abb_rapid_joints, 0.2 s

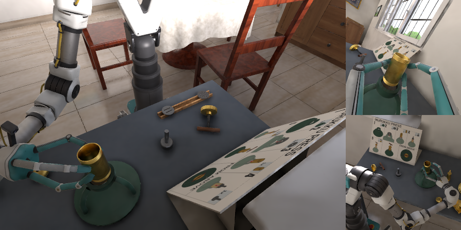R joints 8 23 36 84 -72 90 -172, 533 -344 158, 57 82 1, 82 -57 0, 42, tips 0 -49 201, 17 7 200, -11 9 199. Torso joints 255. Camera 792 -283 560, -59 32 -74, 47 88 2
MoveAbsJ [8.0,22.7,35.7,84.0,-71.5,90.5,-172.0], vmax, fine, tool0;
g_MoveTo 42.1;
Set_thumb [0.0,-49.2,200.5];
Set_index [17.3,7.2,200.0];
Set_middle [-11.0,9.4,198.8];
Set_torso [254.8];

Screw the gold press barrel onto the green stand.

MoveAbsJ [8.0,22.7,35.7,84.0,-71.5,90.4,-171.9], vmax, fine, tool0;
g_MoveTo 27.5;
Set_thumb [0.0,-31.2,198.5];
Set_index [18.3,-1.8,197.0];
Set_middle [-9.9,-1.6,195.8];
